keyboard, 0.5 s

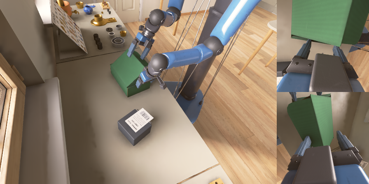R 14 535 720, -42 87 -25, -75 -49 -44, 91. L 65 625 597, -20 92 33, 86 0 51, 76. Base. Camera 710, 4 76 64, 100 -5 0

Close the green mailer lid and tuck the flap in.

R> a11 f9 s6 x1
